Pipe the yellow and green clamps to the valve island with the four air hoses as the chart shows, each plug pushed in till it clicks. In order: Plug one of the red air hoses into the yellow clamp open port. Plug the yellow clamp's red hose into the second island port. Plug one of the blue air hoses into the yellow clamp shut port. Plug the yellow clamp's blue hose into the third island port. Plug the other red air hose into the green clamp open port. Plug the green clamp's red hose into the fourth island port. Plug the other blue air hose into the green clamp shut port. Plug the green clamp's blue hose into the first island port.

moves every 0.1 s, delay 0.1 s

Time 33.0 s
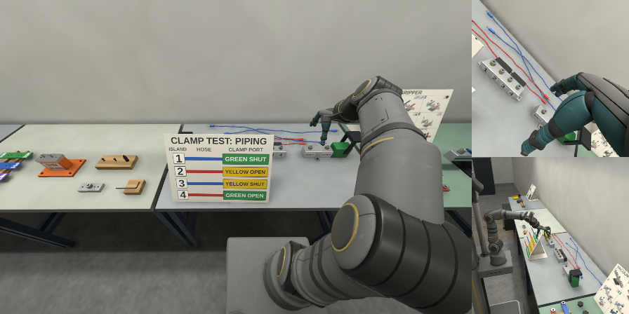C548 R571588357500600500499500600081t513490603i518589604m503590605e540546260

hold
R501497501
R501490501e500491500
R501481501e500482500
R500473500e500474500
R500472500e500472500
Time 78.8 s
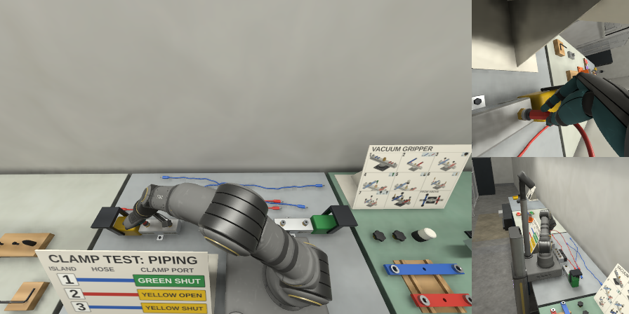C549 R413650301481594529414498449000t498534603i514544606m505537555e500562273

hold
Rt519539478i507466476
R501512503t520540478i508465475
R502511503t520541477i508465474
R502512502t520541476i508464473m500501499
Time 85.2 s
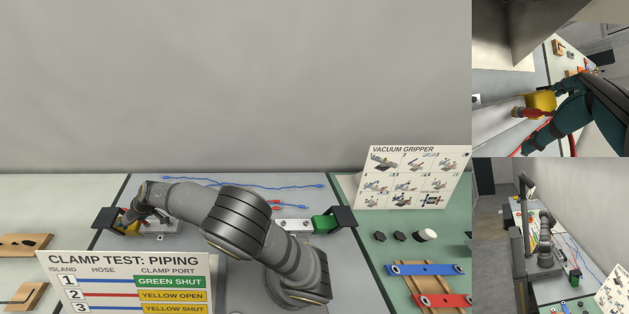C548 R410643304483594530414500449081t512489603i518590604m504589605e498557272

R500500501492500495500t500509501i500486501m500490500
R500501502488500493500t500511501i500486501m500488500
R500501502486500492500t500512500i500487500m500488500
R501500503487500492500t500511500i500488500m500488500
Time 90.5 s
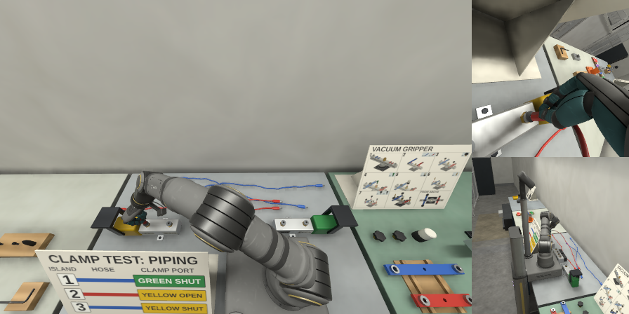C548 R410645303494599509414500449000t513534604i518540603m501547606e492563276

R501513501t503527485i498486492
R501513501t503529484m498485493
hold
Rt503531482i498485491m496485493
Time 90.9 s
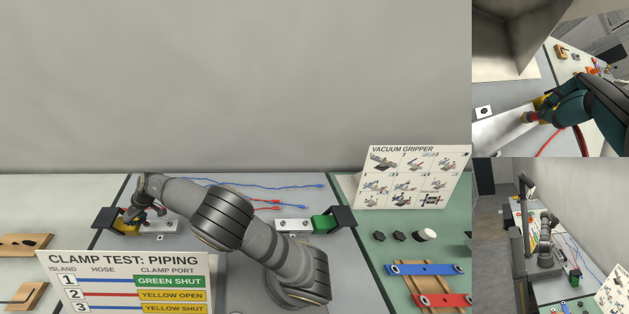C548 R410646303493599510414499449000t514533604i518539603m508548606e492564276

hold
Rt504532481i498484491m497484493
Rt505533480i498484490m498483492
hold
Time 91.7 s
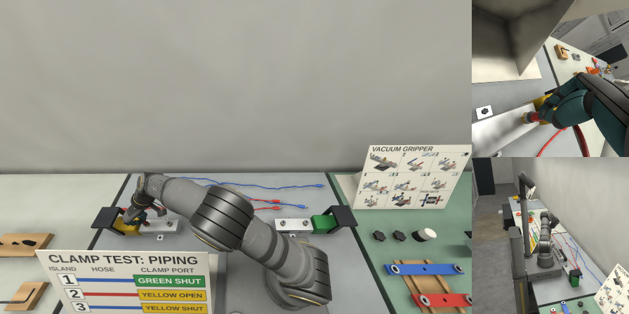C549 R413649301494599509414499448000t513533604i517539603m507548606e495567275

R501498502t501510496i501497499m499492497
R501498502t500509497i501498499
Rt500508498i500499500m499493498
Rt500507498
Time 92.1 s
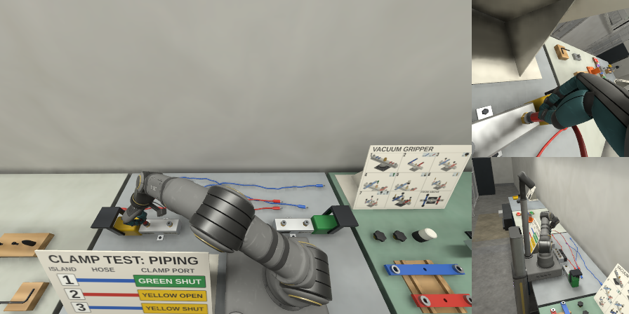C548 R411645303495599509414500449000t513533604i518541603m504547606e492563276

Rt499506498i500499500
Ri500499500
Rt499504499i500502501
Rt499495501i501513503m501491492
Rt499481503i499524504m502486478
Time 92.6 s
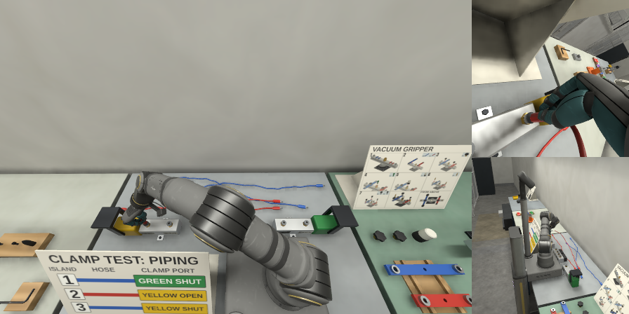C548 R411645303495599509414500449000t513532604i518543605m503547607e493563276

Rt499467501i497538500m502489465
Rt499469499i495533497m502492465
Rt501474496i496523495m501500475
Rt501484496m500501487
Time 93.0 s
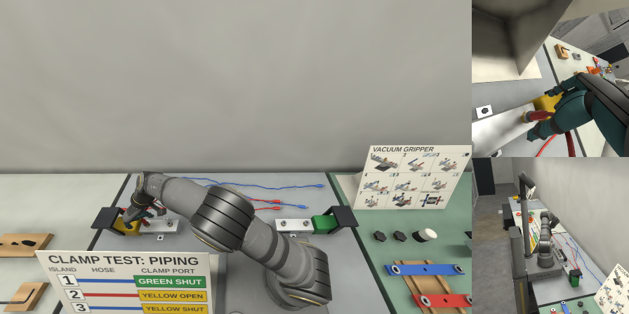C548 R411645303495599509414500449045t512501606i515582606m505535570e493563276

Rt500491498m500501494
Rm500500499
hold
hold
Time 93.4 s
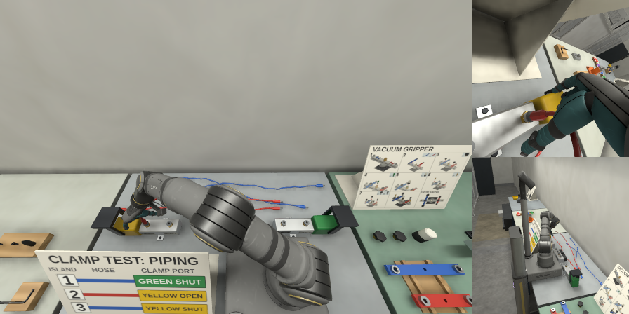C548 R411645303495599509414500449061t513489603i513589603m505536562e493563276

R499498503496500498500t500503501i499492502
R498497505493500496500t500508502i499485502
R498497506491500495500t500513501i500483501
R499497506492500495500t500514500i500487500
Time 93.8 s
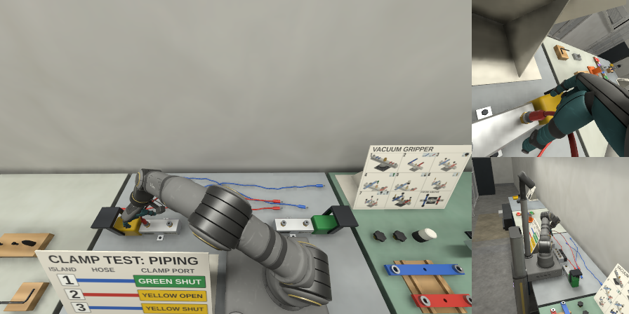C548 R410645304497600505414500449050t512494604i512578605m505536563e491565277

R500499504494500497500t500510500i500489500
R501501502t500510500i500487500
R501502501t500513500i500488500
Ri500495500
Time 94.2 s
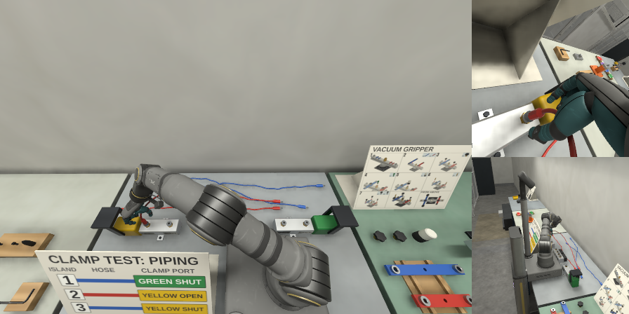C548 R410645305501600498414500449028t513508605i513562605m505536563e489568279

Rt500510500i500495500
Rt500503500i500499500
Rt500502499i501493499m500500499
Rt500502500i500498500m500501500
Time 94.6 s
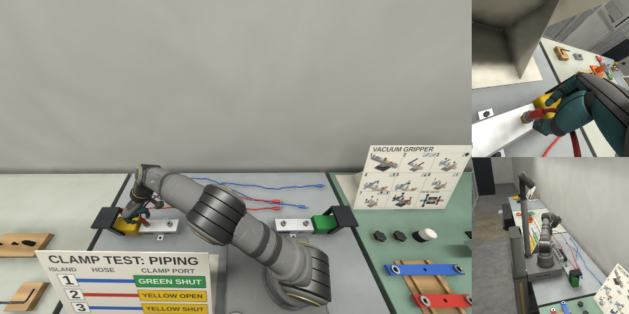C548 R410645305501600498414500449016t513518605i513557605m505536563e489568279

Rt500501500
Rt500505499i500497499m500500499
Rt500502500i500501500m500499500
Rt500502500i500498500
Rt500504499i500496499m500500498
Rt500501500i500502500m500501500
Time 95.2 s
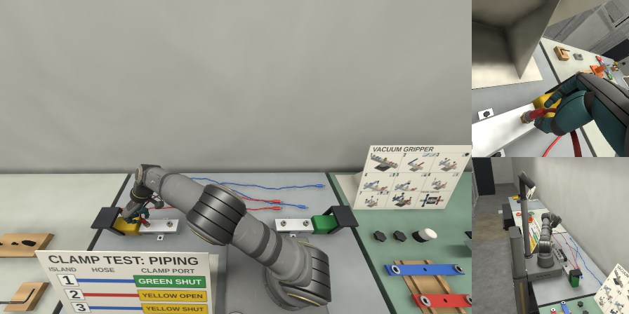C548 R410645305501600498414500449010t513522604i513553605m505536562e489568279

hold
hold
Rm500500501
hold
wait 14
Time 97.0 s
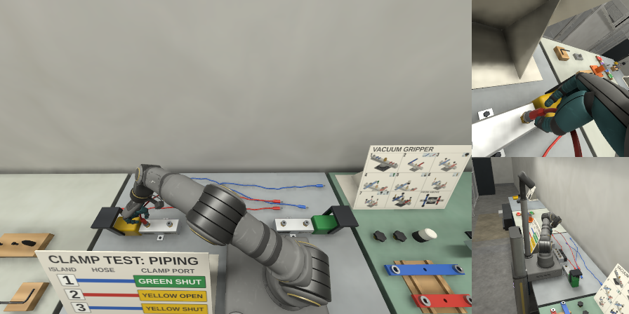C548 R410645305501600498414500449011t513523604i513556605m505537563e489568279

R502499500
Rt500502500i500499500
Rt500504500i500497500
R502499501t500504500
Rt500504500i500496500
Rt500504500i500496500
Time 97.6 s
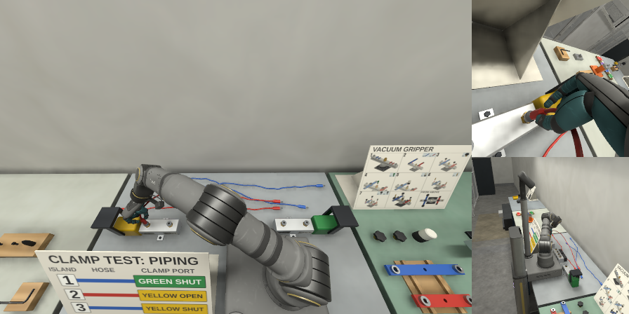C548 R410645305501600498414500449006t513526604i513553605m505537563e489568279

Ri500496500
R501499500t499504500i500496500
Rt500506498i501493498
Rt502523491i504478490m500500498
Rt505536479i508466478m500500497
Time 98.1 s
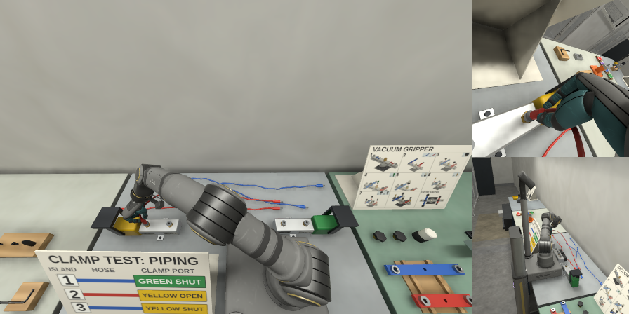C548 R410645305501600498414500449001t513529604i513549605m505537563e490568279

Rt506539475i508464474
R501501500m500500497
R501502500
R500504499i508464474m500500497
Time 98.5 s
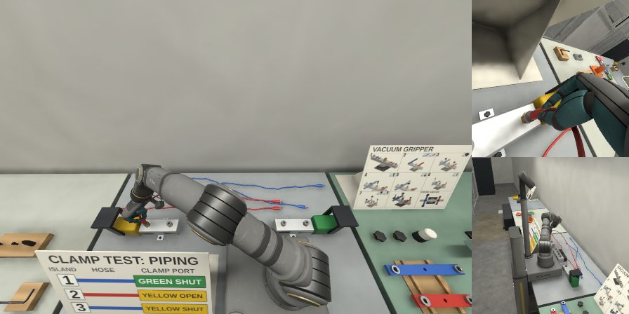C548 R410645305500600498414499449000t512532604i514547605m505537560e490568279

R500505499
hold
Rm500500497
R501504500500500499500
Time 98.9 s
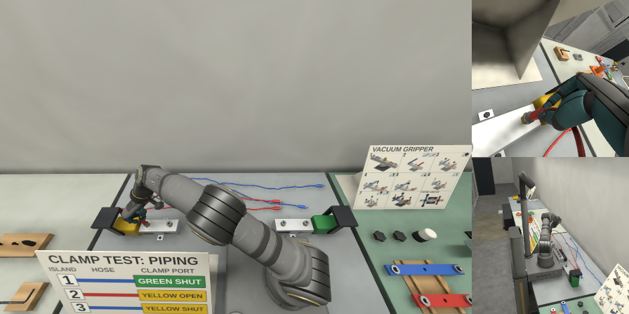C548 R410645304500600498414499449000t512532603i514548605m505538558e489568279

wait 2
Rm500500498
hold
R501506500
R501508500
R501510500
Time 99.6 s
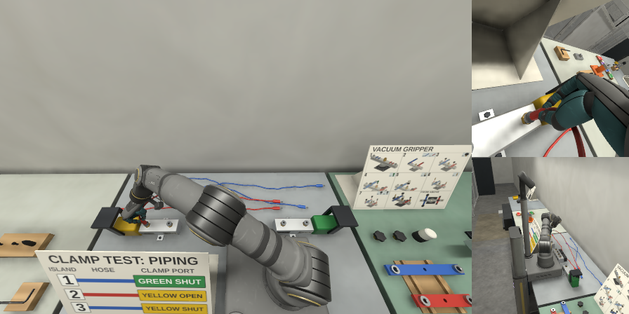C548 R410645304501600498414500449000t512532603i514548605m505538555e489568279

R501511500m500500498
R501512500
R501513500
R501513501
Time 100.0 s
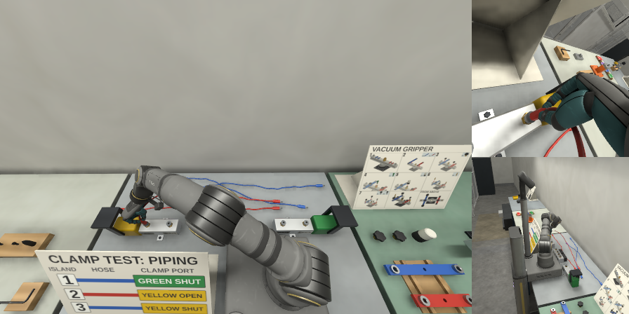C548 R409646304501600498414500449000t512532603i514548605m505538554e488568279

R501511501
hold
hold
R500507501t506532482i507468480m500500498
R500503501t504526487i505474486
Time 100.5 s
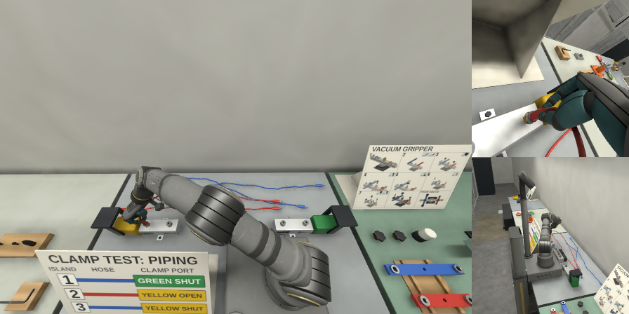C548 R409647304500600498414499449000t512532603i514548605m505538554e488569280

R500500501t503519492i504480491
R501496501t502515495i502485494
R501496501t502513496i502488496
Rt502512496i502489496m500499499
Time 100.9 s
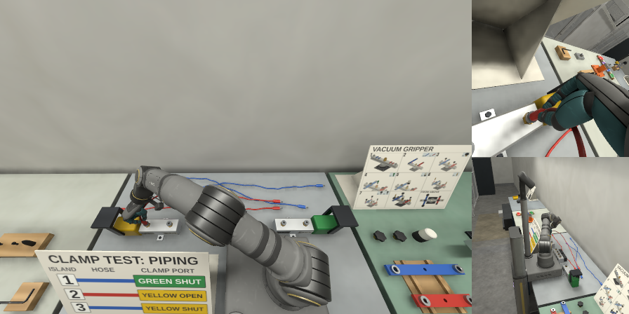C548 R410646304501600498414500449000t512530604i513548605m506539553e489568279

Rt501507498i501494498m500499501
Rt501497500i500504500m500498505
Rt500490500i499511500m500499507
Rt500489500i499512500m500499504
Rm500500503
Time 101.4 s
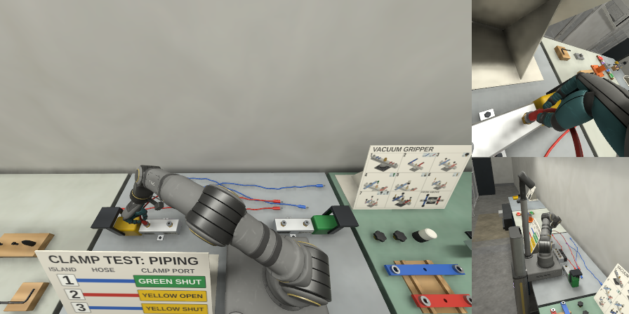C548 R410645304501600498414500449004t513527604i513551605m506537558e489568279

Rt500496500i500503500m500500502
Rt500499500
R501499500m500500502
R502495499
R503490497
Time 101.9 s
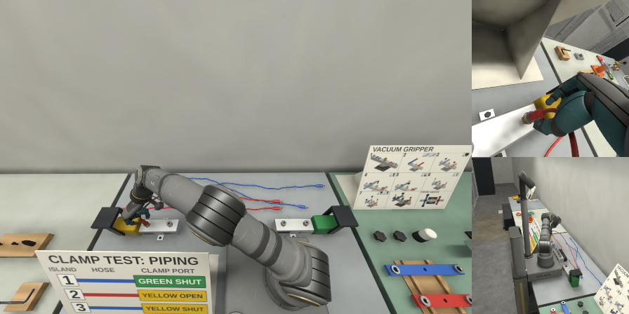C548 R410646304501600498414500449016t512519605i513559605m506537561e489568279

R504483495
R505479493
R505477493
R505479493
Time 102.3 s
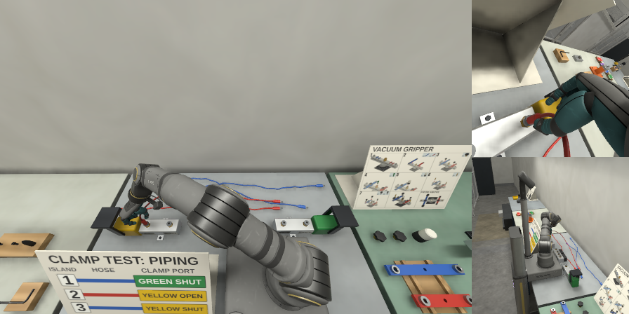C548 R411641303501600498414500449016t512519605i513559605m506536562e491565278

R504485496
hold
hold
hold
